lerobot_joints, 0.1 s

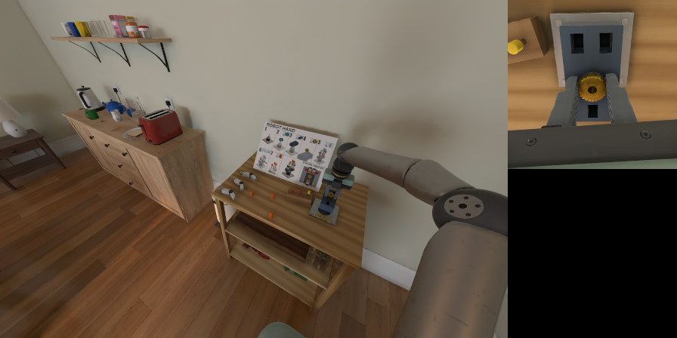R joints 13 49 49 78 -38 69 35, 628 158 921, 0 0 -100, 7 -100 0, 27. Torso joints 463. Base. Camera 6 193 1486, 67 39 -63, 51 -86 0
{"j1.pos": 13.4, "j2.pos": 49.3, "j3.pos": 49.3, "j4.pos": 78.1, "j5.pos": -37.9, "j6.pos": 69.5, "j7.pos": 35.0, "grip.pos": 24, "t1.pos": 462.7, "forward.pos": 0.0, "left.pos": 0.0, "turn_left.pos": 0.0}

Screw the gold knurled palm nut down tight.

{"j1.pos": 10.4, "j2.pos": 47.0, "j3.pos": 43.2, "j4.pos": 78.0, "j5.pos": -32.9, "j6.pos": 67.6, "j7.pos": 58.5, "grip.pos": 0, "t1.pos": 462.5, "forward.pos": -0.2, "left.pos": 0.0, "turn_left.pos": 0.0}
